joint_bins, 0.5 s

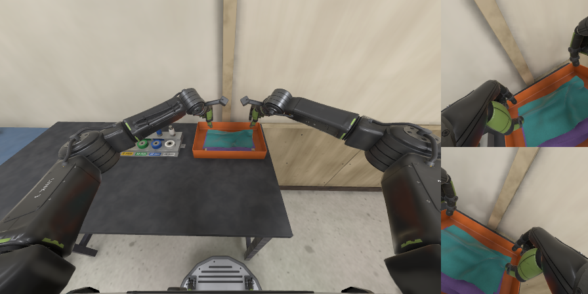R joints 86 35 -88 82 -127 54 -118, 663 -143 987, 16 15 -98, 99 -2 16, 17, tips 15 25 124, 15 69 126, 6 43 74, -10 41 66, -21 39 60. L joints 78 21 -75 75 45 -63 59, 664 43 985, 14 -16 -98, -99 3 -15, 17, tips 15 -24 124, 15 -69 126, 6 -44 74, -10 -40 66, -21 -39 60. Torso joints 426. Base. Head 0 46. Camera 105 -1 1396, 69 0 -72, 0 -100 0

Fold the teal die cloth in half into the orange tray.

130 133 129 138 128 133 132 45 128 128 128 128 128 128 128 128 128 128 128 128 128 128 128 132 134 124 140 130 124 133 46 128 128 128 128 128 128 128 128 128 128 128 128 128 128 128 129 128 128 128 128 128
